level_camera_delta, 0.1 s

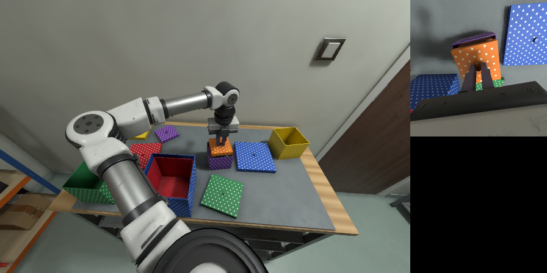R 66 449 429, -1 100 -1, 99 1 12, 12. Base. Camera 588, 0 69 72, 100 0 0

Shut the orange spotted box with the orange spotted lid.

R500504501500501500488 B500500500
